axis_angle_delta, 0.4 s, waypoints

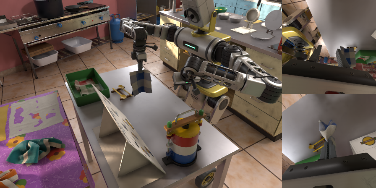R 373 -111 208, 1 -1 -100, 30 95 -1, 3. L 304 157 210, -25 -53 -81, 90 -43 0, 48. Base. Camera 920 800 757, -43 -71 -56, -84 53 -4

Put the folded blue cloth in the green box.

right position: 9.7 -11.8 3.1; rotation: -0.22 -0.98 0.03 3.6; gripper: 0.4
left position: 0.0 0.0 0.0
